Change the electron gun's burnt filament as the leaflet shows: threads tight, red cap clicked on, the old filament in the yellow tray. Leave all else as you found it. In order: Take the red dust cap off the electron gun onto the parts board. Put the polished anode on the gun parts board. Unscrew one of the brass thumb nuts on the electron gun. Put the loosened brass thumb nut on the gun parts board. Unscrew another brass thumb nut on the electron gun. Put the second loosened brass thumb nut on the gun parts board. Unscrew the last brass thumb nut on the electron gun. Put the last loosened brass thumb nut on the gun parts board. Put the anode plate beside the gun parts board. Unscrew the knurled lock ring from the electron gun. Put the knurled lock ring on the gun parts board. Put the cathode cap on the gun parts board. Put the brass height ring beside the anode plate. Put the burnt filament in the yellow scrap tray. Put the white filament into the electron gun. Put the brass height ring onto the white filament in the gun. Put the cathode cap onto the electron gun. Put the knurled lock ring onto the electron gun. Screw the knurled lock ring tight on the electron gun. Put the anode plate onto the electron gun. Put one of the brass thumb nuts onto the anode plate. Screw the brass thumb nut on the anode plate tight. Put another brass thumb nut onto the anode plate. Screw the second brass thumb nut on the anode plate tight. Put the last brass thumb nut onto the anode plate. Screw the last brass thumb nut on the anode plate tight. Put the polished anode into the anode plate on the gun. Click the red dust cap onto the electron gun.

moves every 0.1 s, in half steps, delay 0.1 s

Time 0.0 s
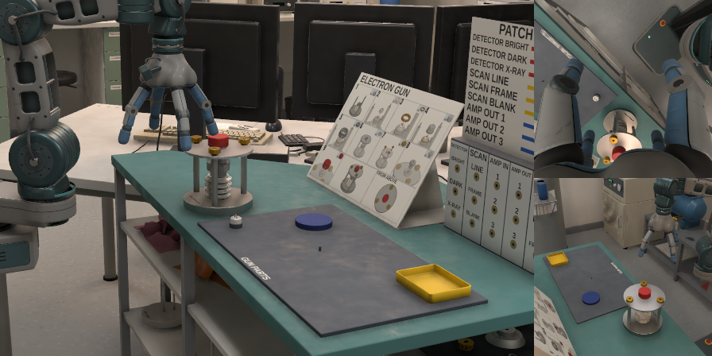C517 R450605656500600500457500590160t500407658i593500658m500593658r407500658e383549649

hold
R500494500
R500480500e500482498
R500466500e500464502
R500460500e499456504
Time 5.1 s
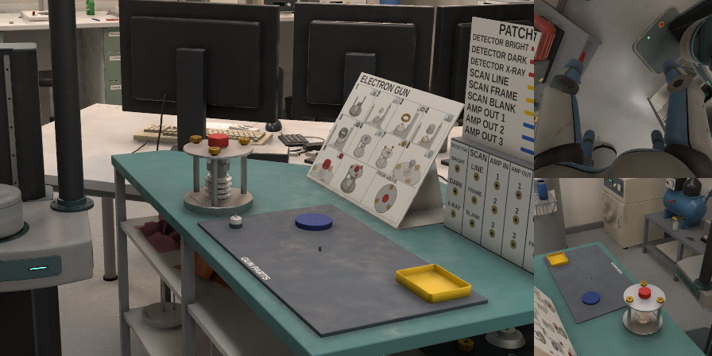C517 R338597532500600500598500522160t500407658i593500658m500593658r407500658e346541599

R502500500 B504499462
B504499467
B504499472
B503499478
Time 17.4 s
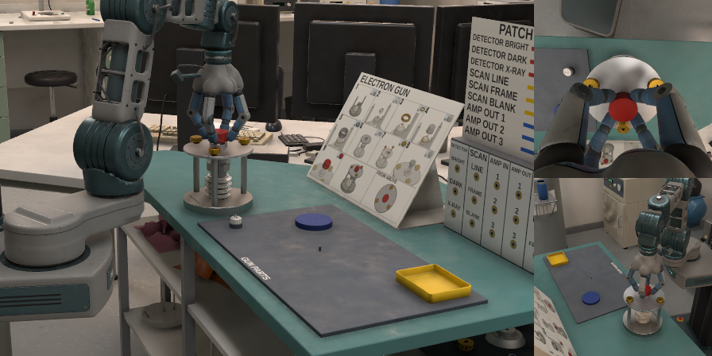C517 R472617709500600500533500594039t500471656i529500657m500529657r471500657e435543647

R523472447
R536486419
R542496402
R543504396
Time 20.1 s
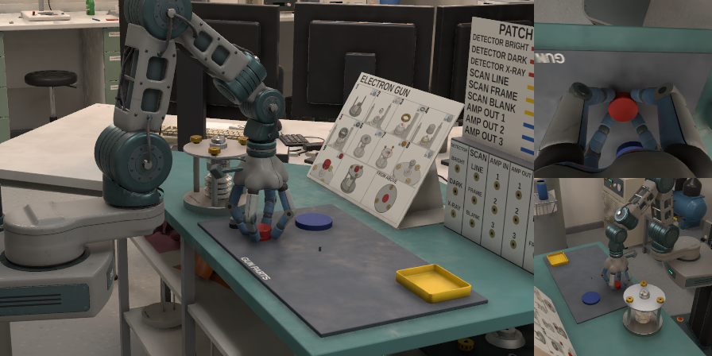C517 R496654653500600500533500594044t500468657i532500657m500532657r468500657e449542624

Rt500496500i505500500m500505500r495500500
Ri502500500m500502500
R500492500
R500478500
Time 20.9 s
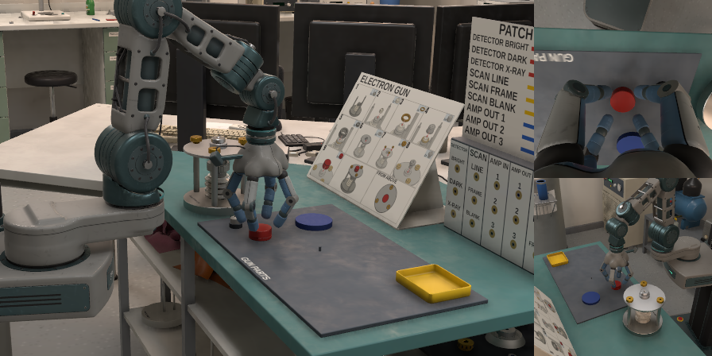C517 R496646653501600500533500594057t500462657i538500657m500538657r462500657e444541621

R476400561
R470398570e468500519
R467406580
R460420593
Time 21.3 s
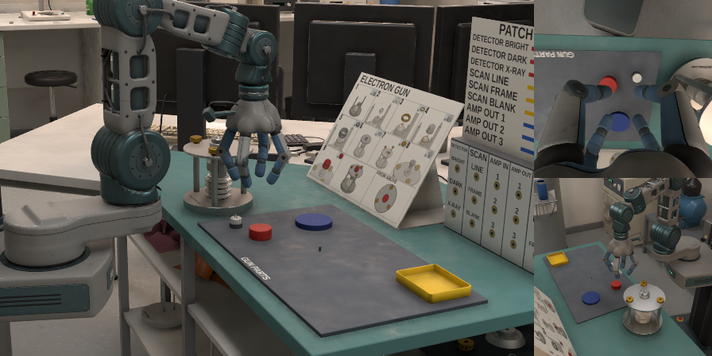C517 R491625664501600500533500594057t500462657i538500657m500538657r462500657e436540621

R456444606
R453472616500500502500
R450492618
R451500612
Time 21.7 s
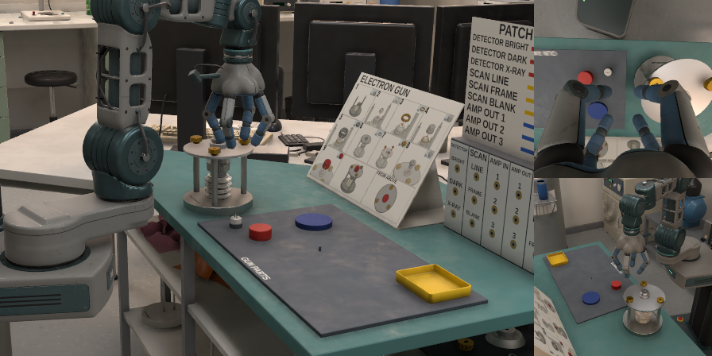C517 R482613685500600500534500594057t500462657i538500657m500538657r462500657e435541631

R458502598
R467502580
R477500553
R490500525
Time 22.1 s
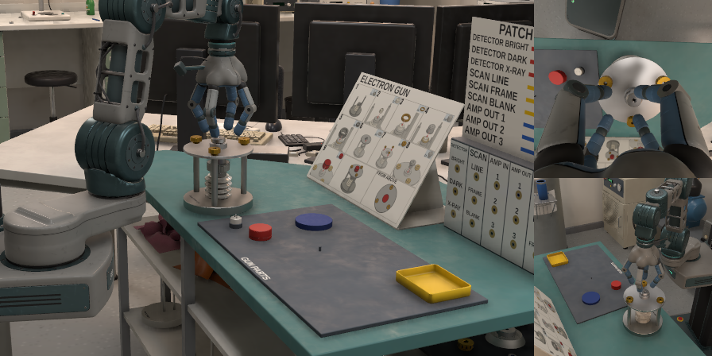C517 R473613706500600499534501594057t500462657i538500657m500538657r462500657e436543645

hold
hold
hold
hold
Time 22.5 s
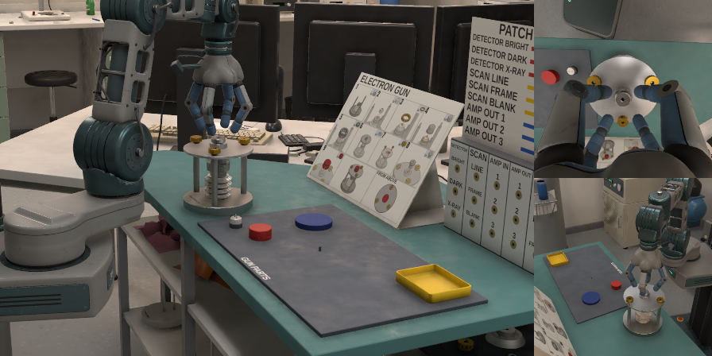C517 R472613709500600500534500594057t500462657i538500657m500538657r462500657e435543647

hold
R500520500t500504500i495500500m500495500r504500500
R500538500
R500536500
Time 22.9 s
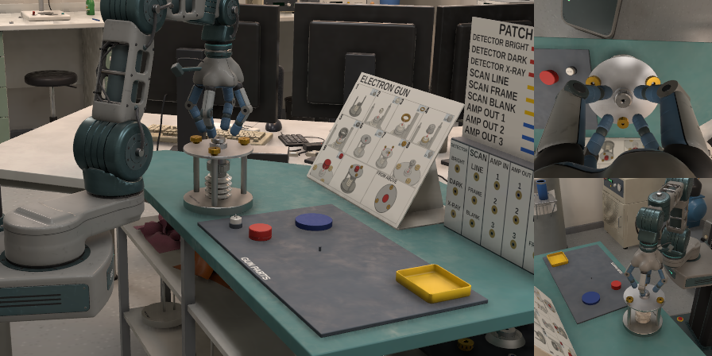C517 R472616709500600500534500594053t500464657i536500657m500536657r463500657e436543647

R500520498t500504500i495500500m500496500r504500500
R500508498m500497500r504500500
Rt500501500i497500499m500497499r502500500
Rt500507498i488500496m500487496r512500496
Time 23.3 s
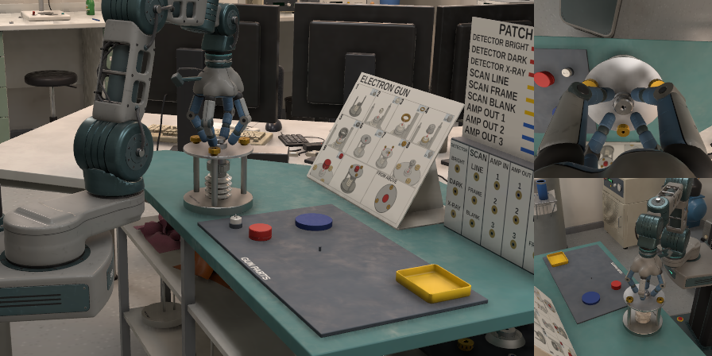C517 R472620709500600500534500594044t500469657i531500657m500531657r468500657e436543647

Rt500502500i495500499m500495499r504500499
Rt500508497i487500495m500487495r513500495
Rt500507501i503500502m500503502r505500502
Rt500508501i505500502m500505502r506500502
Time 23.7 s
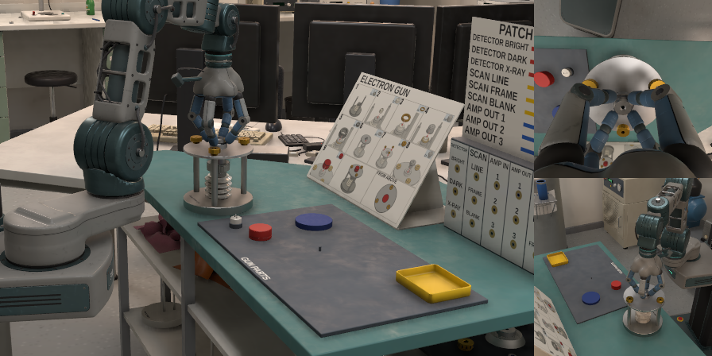C517 R472620709500600500534500594030t500474655i523500655m500523655r476500654e436543647

Rt500500502i503500502m500503502r496500502
Rt500500498i492500497m500492497r505500496
Rt500503496i485500494m500485494r511500493
Rt500507497i485500495m500485495r512500495
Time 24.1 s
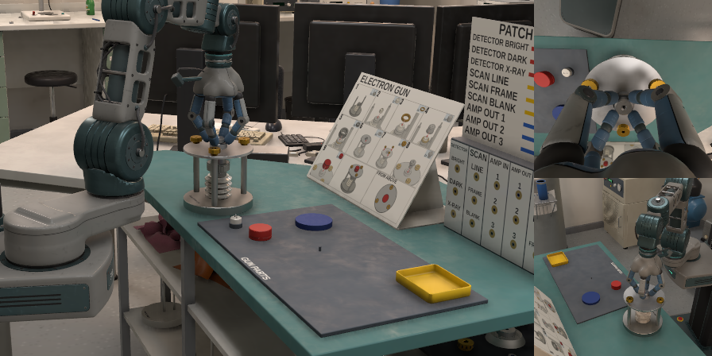C517 R472620709500600500534500594029t500477656i524500656m500524656r477500655e436543647

Rt500508498i485500495m500486495r512500496
R500498500
R500492500t500507497i485500494m500486494
R500484498r513500494
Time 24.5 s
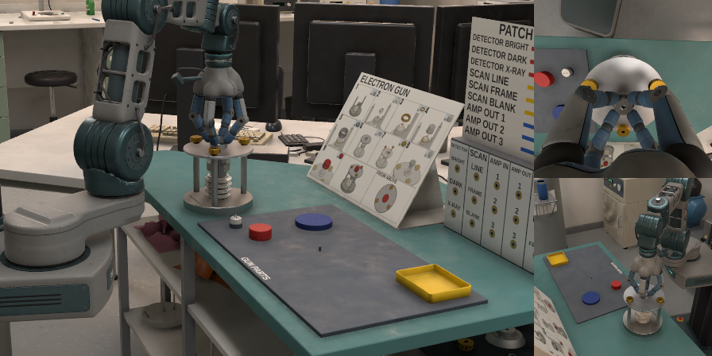C517 R472620709500600500534500594026t500478656i523500657m500523656r478500656e436543647

R501466494
R505456483500502500500
R514464450500518500500t500508497i484500493m500484493r514500494
R521480418500534500500t500509496i482500491m500482492r516500493
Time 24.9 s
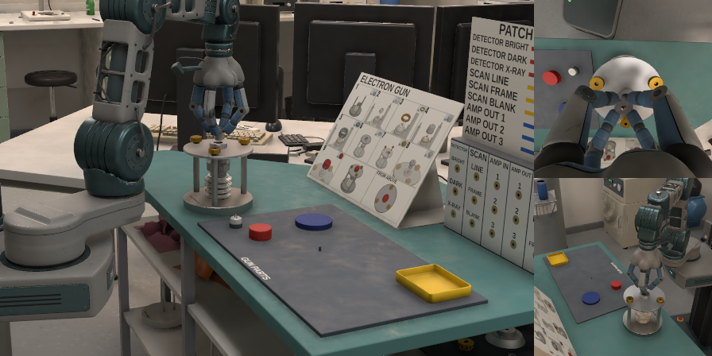C517 R473613706500600500535500594026t500478656i523500657m500523656r478500656e435543645

R528494391500542500500t500510495i479500489m500480490r518500491
R532500380500542500500t500511494m500479489r519500490
R533508376498542502500
R532518378498544502500t500511495i479499489
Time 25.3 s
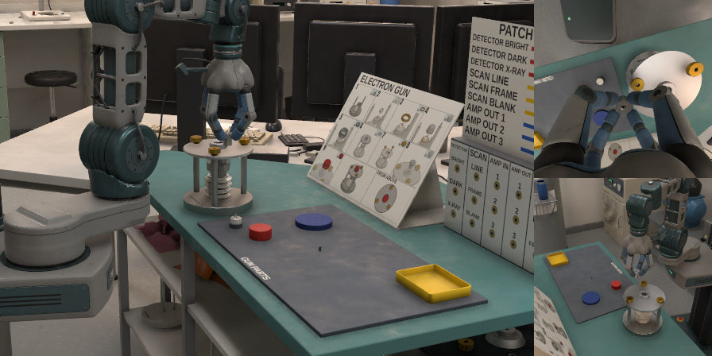C517 R479612683500600501561499579025t500478656i523500657m500522657r479500656e432541631

R531536384498544500500e475502455
R528552389498542500500
R527564395498542500500
R527572397500544500500
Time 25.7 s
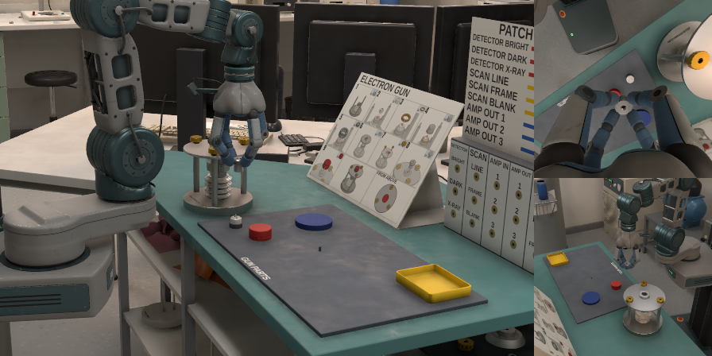C517 R485621659500600500583500556025t500478656i523500657m500522657r479500656e427541620

R527574397500544500500
R524574403498540500500
R518576426498524500500
R512576453
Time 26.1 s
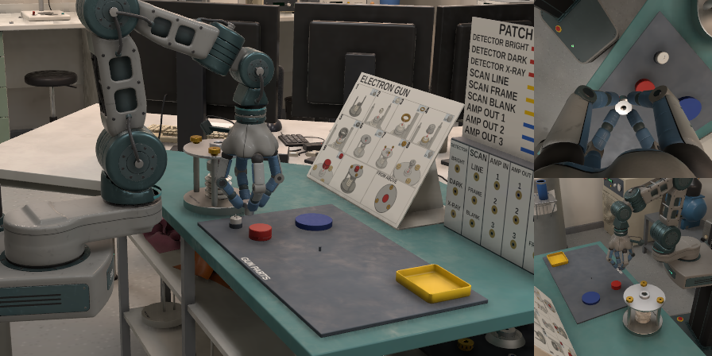C517 R491637639500600500596500529025t500478656i523500657m500522657r479500656e429541617

R506568479t500510496i478499489r519499491
R503554494i478499489r519499491
R500534502i478499488r519499490
R500518502
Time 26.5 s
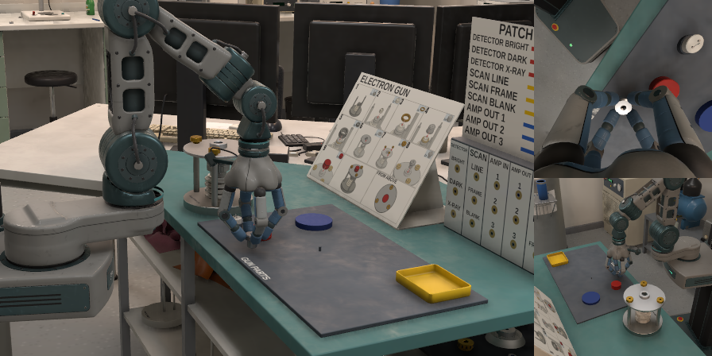C517 R492650634500600500596500528025t500478656i523500657m500522657r479500656e437540617

hold
Ri478499489r519499490
Ri479499489m499479489r519499490
Ri479499489m499479489r519499490
Ri478499488m499479489r519499490
R500502500t500505498i489499495m500489495r510499495
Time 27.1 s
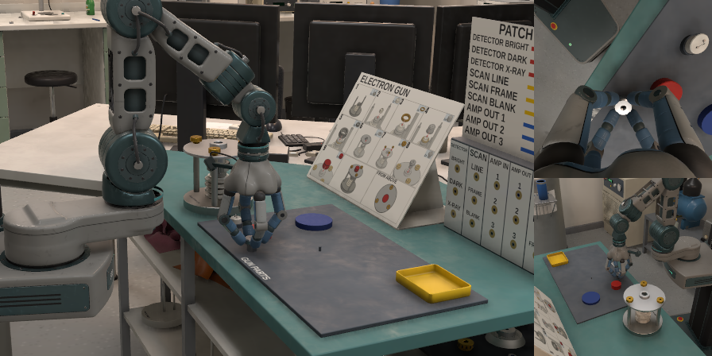C517 R492651634500600500596500528025t500478656i523500657m500522656r479500656e439540618

Rt500501500i500500501m500501500r501500500
Rt500498500i502500500m500502500r498500500
Rt500496500i504500500m500504500r496500500
Rt500496500i504500500m500504500r496500500
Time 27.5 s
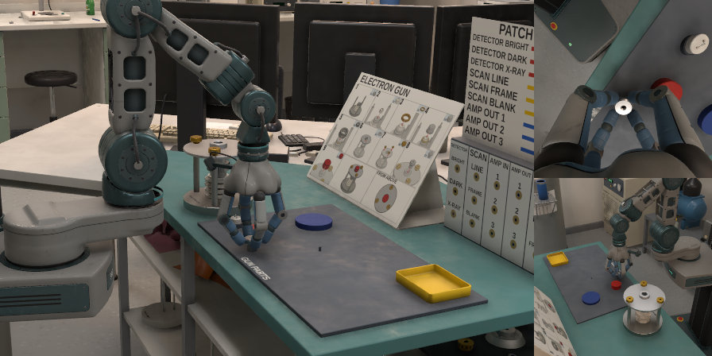C517 R492651634500600500596500528029t500476656i525500657m500524657r477500657e438540618

Rt500497500i503500500m500503500
Rt500497500i503500500m500503500r497500500
R500496500r497500500
R500484500t500497501i502500500m500502501r497500501
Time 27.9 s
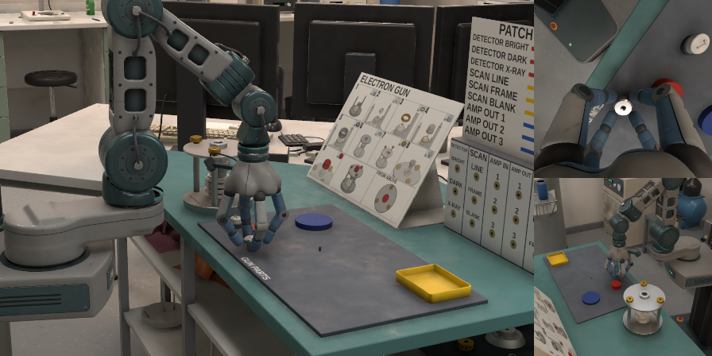C517 R492651634500600500596500528037t500472656i528500657m500528657r473500656e439540618

R500470502m500502501r497500501
R498450510
R498438524500504500500i501500500
R497430554500530500500
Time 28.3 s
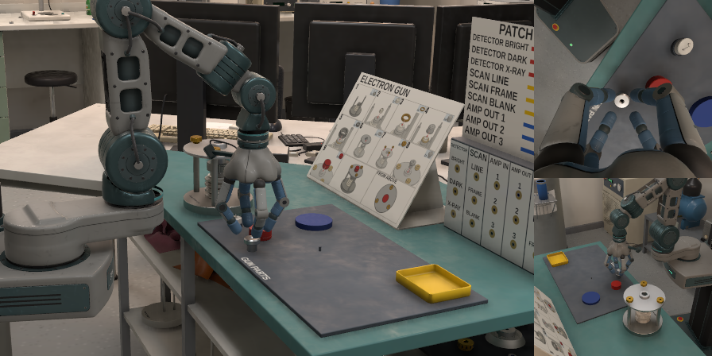C517 R492643636500600500596500528041t500470657i530500657m500530658r470500657e434541617

R497428583500558502500
R494428600500572502500
R493430606500574500500
R492430608500574500500
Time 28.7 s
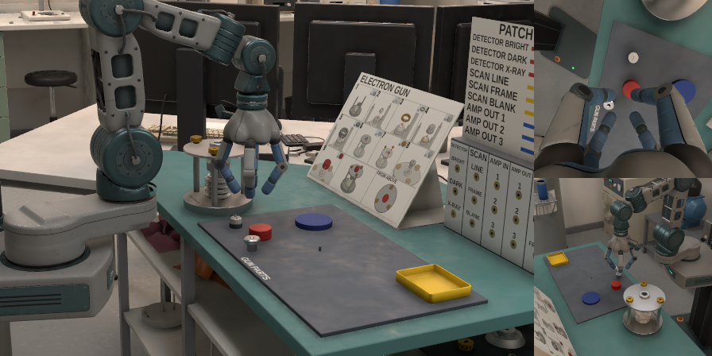C517 R491628653500600500599500488041t500470657i530500657m500530658r470500657e429541622

R494434612500574500500
R493450618502574500500
R492468624502574500500
R491484628500574500500
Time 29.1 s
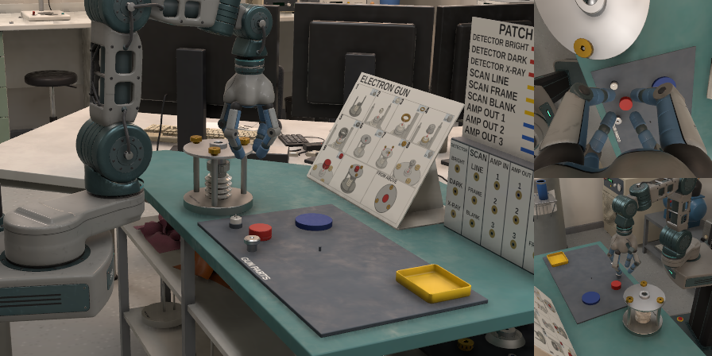C517 R489616677500600500579500438041t500470657i530500657m500530658r470500657e430541634

R493496629500574500500
R492500622502574500500
R494502612502574498500
R495502594502574498500
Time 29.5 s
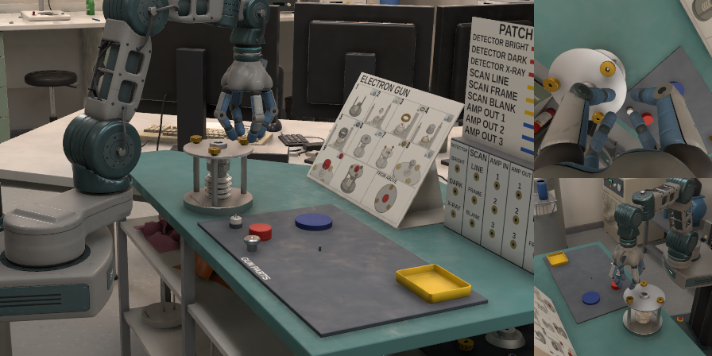C517 R487615703499600499536500407041t500470657i530500657m500530658r470500657e436544651

R494502576502570498500
R497500542502544498500
R500500514
R500500502500502500500
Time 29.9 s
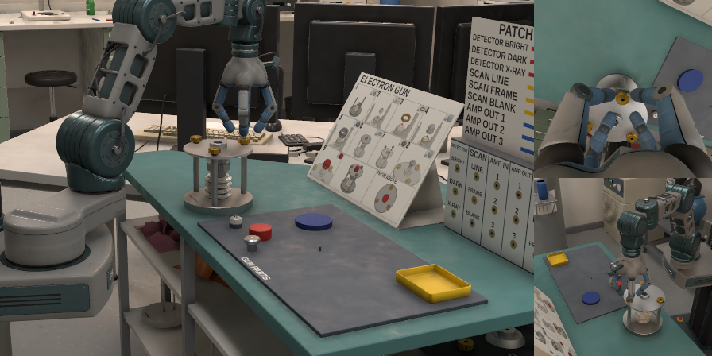C517 R487615716500600500497500400041t500470657i530500657m500530658r470500657e438549662

R500500500
hold
hold
R500520498t500502499i498500499m500496499r503500499
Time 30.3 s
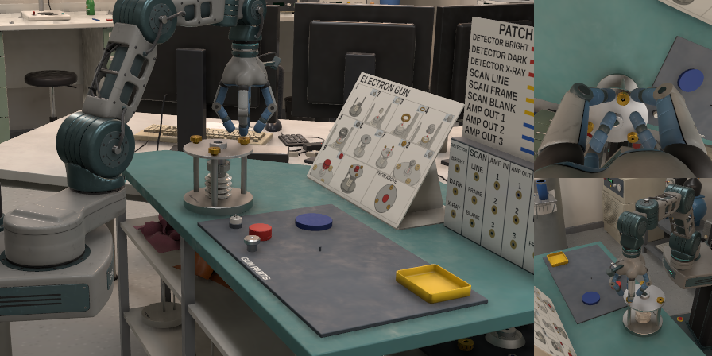C517 R486615716500600499496499400041t500470657i530500657m500530658r470500657e439549662

R500538498t500506497i490500496m500489496r510500496
R500536500t500502499i497500499m500496498r504500499
R500520500t500506498i490500497m500490496r510500496
R500508500t500510496i485500493m500485493r515500493
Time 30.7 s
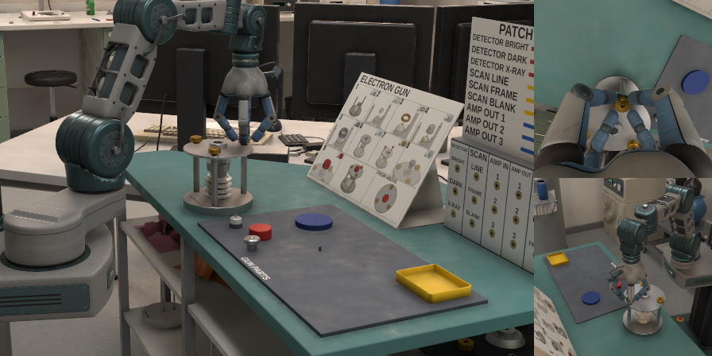C517 R487621716500600499497499400031t500474656i525500655m500523655r476500655e439549662

Rt500512495i483500492m500483492r517500492
Rt500496502i504500502m500504502r497500502
Rt500491505i510500505m500511505r490500505
Rt500490505i512500505m500513505r489500505
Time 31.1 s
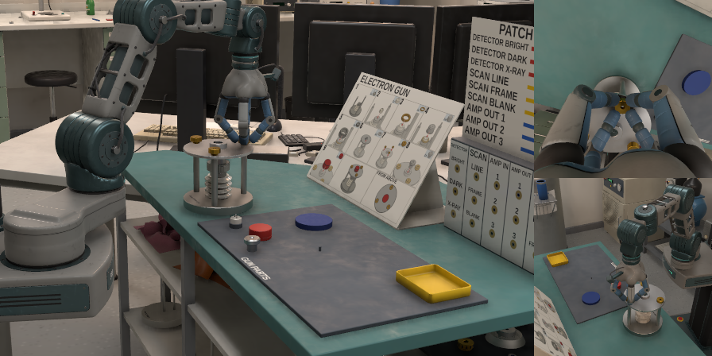C517 R487622716500600499497499400024t500477655i521500654m500520654r479500654e439549662

R500502500t500499501i500500501m500500501r500500501
Rt500509496i488500495m500487495r513500495
R500500498502496500500t500506500i495500500m500495500r506500500
R500500500500492500500t500500501i496500501m500496501r504500501
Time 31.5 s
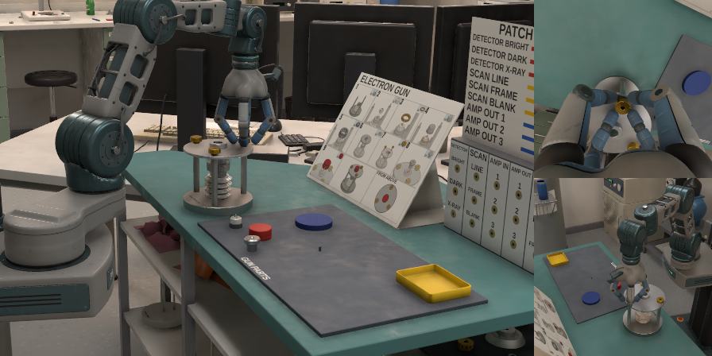C517 R487622716500600500497500400026t500476656i521500655m500521656r479500656e439549662

R500498500500482500500t500501500i498500500m500497499r503500499
R500500500500470500500t500506496i490500495m500489494r511500494
R500500498500448500500t500510494i487500492m500486491r515500491
R502498500500416500500t500507497m500487493
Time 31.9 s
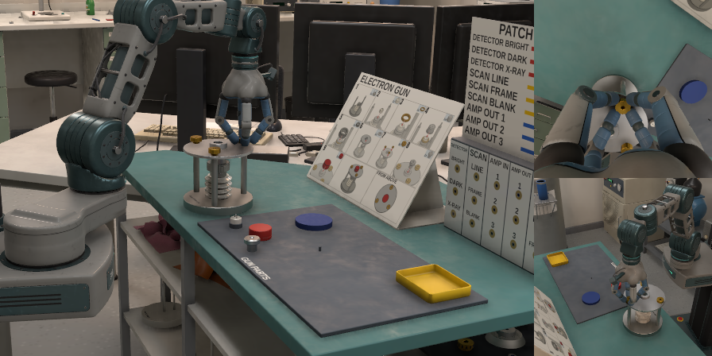C517 R486622716500600500514500401021t500479655i520500656m500520656r480500656e439549662

R502498500500394500500r513500493
R500496500502386500500t500505498
R500496500502386500500
R500498500500386500500
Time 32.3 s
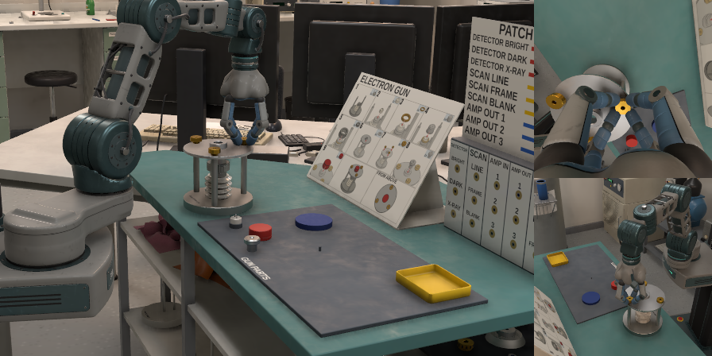C517 R487622716500600500578500438020t500480655i520500655m500519655r481500655e441549660

R500498500500386500500
R500498500500386500500
R500496500500386500500
R500496500500386500500
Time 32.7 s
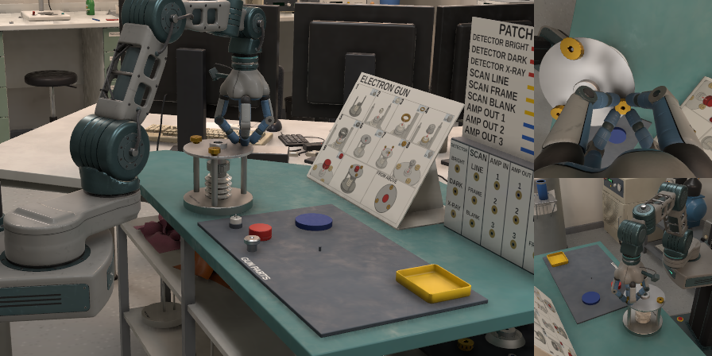C517 R487622716500600500599500516020t500480655i520500655m500519655r481500655e443548658

R500498500500386500500
R500498498500386500500
R500496498500386500500
R500496498500386500500
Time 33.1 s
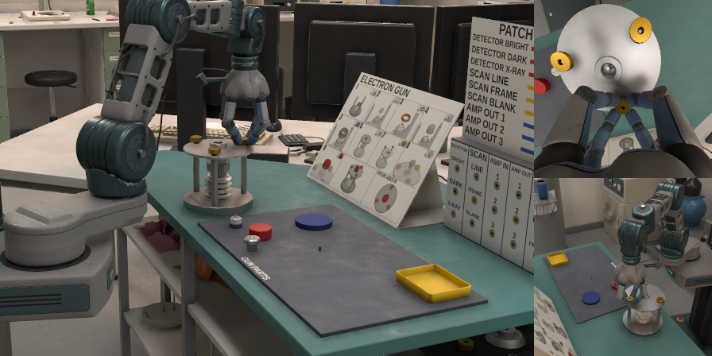C517 R487622716500600500554500584020t500480655i520500655m500519655r481500655e446549656

R500498498500386500500
R500496498500386500500
R500496498500386500500
R500498498500386500500
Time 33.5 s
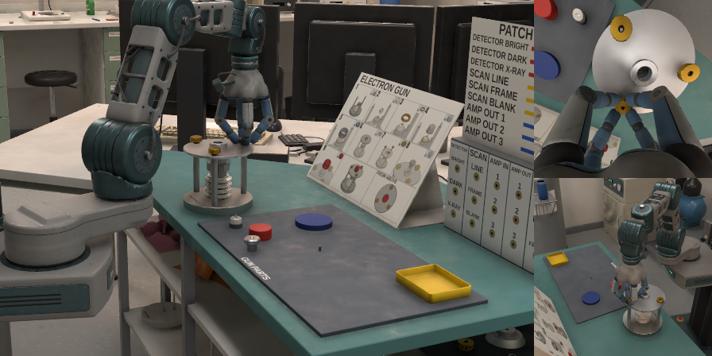C517 R487622716500600500474500597020t500480655i520500655m500519655r481500655e448549655

R500498498500386500500
R500496498500386500500
R500496498500386500500
R500498498500386500500r512501494
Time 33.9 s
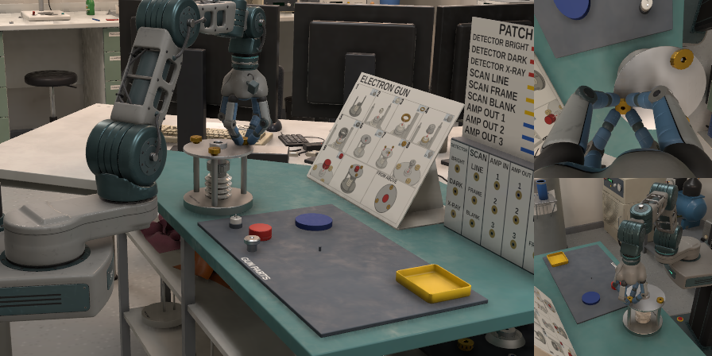C517 R486622716500600500411500546020t500480655i520500655m500519655r481500655e451550653

R502498498500386500500r512501494
R502496498500386500500r512501494
R502496498500412500500i489501495r512501494
R502498498500456500500i489501495r512501494
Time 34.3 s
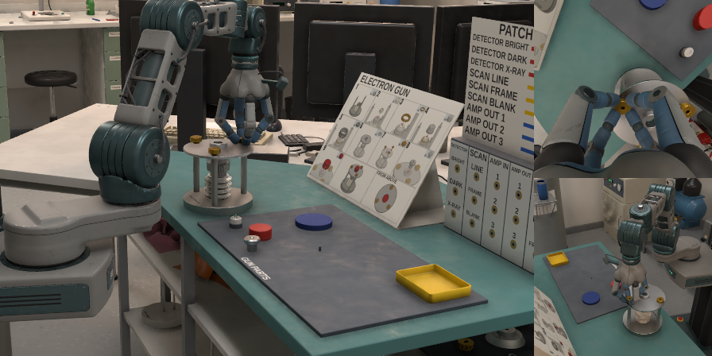C517 R486622716500600500406500466020t500480655i520500655m500519655r481500655e453551652

Ri489501495r512501494
Ri489501495r512501494
Ri489501495r512501494
Rt500503498i491501496m500491495r509501495
Rt500501500i497500499m500497499r503500499
R502498498500506500500t500499500i501500500m500501500r499500500
